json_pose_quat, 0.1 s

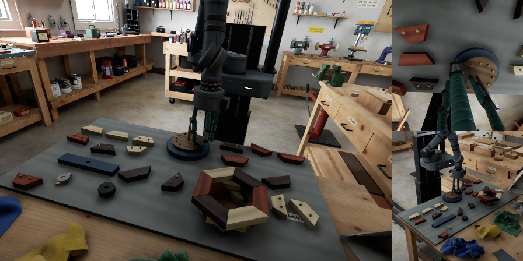R 414 -1 70, 0 0 -100, 81 -59 0, 61. Base. Camera 1058 161 459, -85 -26 -47, -33 94 8
{"arm": {"position": [0.414, -0.001, 0.070], "rotation": [0.002, -0.891, -0.455, 0.001], "gripper": 0.061}, "base": [0.000, 0.000, 0.000]}

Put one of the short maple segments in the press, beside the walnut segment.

{"arm": {"position": [0.414, -0.001, 0.072]}}
